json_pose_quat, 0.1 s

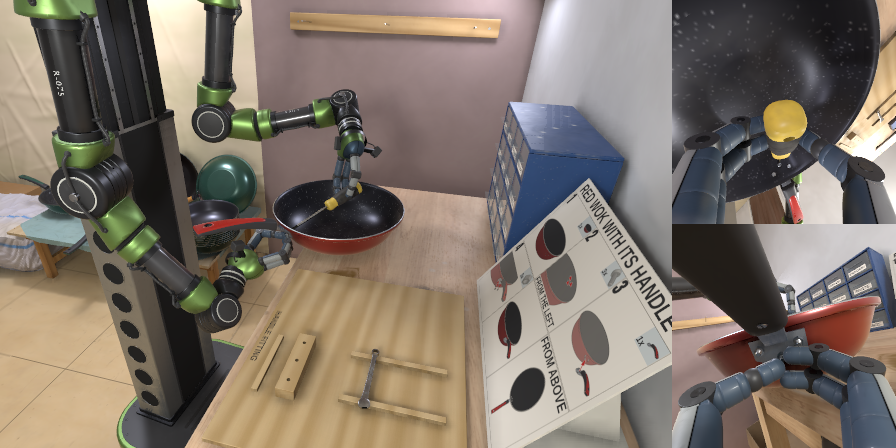R 292 23 929, 55 76 35, 84 -52 -19, 0, tips 0 -8 129, 12 8 131, -12 3 128. L 391 154 998, 8 -49 -87, 60 -67 43, 25, tips 0 21 144, 12 -21 145, -12 -21 146. Base. Camera 679 -742 1439, -29 82 -49, 94 34 2
{"right": {"position": [0.292, 0.023, 0.929], "rotation": [0.447, -0.533, -0.207, -0.688], "gripper": 0.000, "thumb": [0.000, -0.008, 0.129], "index": [0.012, 0.008, 0.131], "middle": [-0.012, 0.003, 0.128]}, "left": {"position": [0.391, 0.154, 0.998], "rotation": [0.252, 0.913, 0.318, -0.044], "gripper": 0.025, "thumb": [0.000, 0.021, 0.144], "index": [0.012, -0.021, 0.145], "middle": [-0.012, -0.021, 0.146]}, "base": [0.000, 0.000, 0.000]}

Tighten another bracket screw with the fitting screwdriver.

{"right": {"position": [0.292, 0.023, 0.930], "rotation": [0.446, -0.534, -0.207, -0.688], "thumb": [0.000, -0.003, 0.126], "index": [0.012, -0.001, 0.124], "middle": [-0.012, 0.002, 0.127]}, "left": {"position": [0.392, 0.155, 0.999], "rotation": [0.128, 0.900, 0.403, -0.106], "gripper": 0.010, "thumb": [0.000, -0.005, 0.132], "index": [0.012, 0.001, 0.137], "middle": [-0.012, 0.002, 0.137]}}
